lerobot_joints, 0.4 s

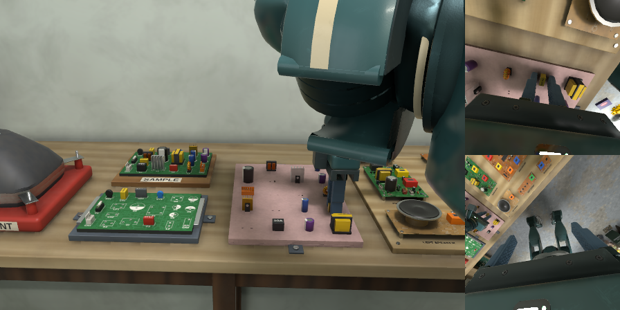R joints 131 20 -93 96 -50 97 -102, 352 -27 372, 0 0 -100, 0 -100 0, 110. L joints -51 133 12 117 98 -38 -12, 371 326 16, 0 0 -100, -86 -51 0, 22. Torso joints 333. Base. Camera -282 120 372, 78 52 -36, 55 -83 0
{"right_j1.pos": 131.1, "right_j2.pos": 19.6, "right_j3.pos": -92.6, "right_j4.pos": 96.2, "right_j5.pos": -50.2, "right_j6.pos": 96.7, "right_j7.pos": -101.8, "right_grip.pos": 100, "left_j1.pos": -50.7, "left_j2.pos": 133.2, "left_j3.pos": 12.1, "left_j4.pos": 116.9, "left_j5.pos": 98.2, "left_j6.pos": -38.3, "left_j7.pos": -11.5, "left_grip.pos": 20, "t1.pos": 332.8, "forward.pos": 0.0, "left.pos": 0.0, "turn_left.pos": 0.0}

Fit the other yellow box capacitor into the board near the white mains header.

{"right_j1.pos": 131.1, "right_j2.pos": 19.6, "right_j3.pos": -92.6, "right_j4.pos": 96.2, "right_j5.pos": -50.1, "right_j6.pos": 96.7, "right_j7.pos": -101.8, "right_grip.pos": 100, "left_j1.pos": -50.9, "left_j2.pos": 133.2, "left_j3.pos": 12.2, "left_j4.pos": 116.8, "left_j5.pos": 98.0, "left_j6.pos": -38.2, "left_j7.pos": -11.4, "left_grip.pos": 6, "t1.pos": 332.8, "forward.pos": -0.1, "left.pos": -0.1, "turn_left.pos": 0.0}
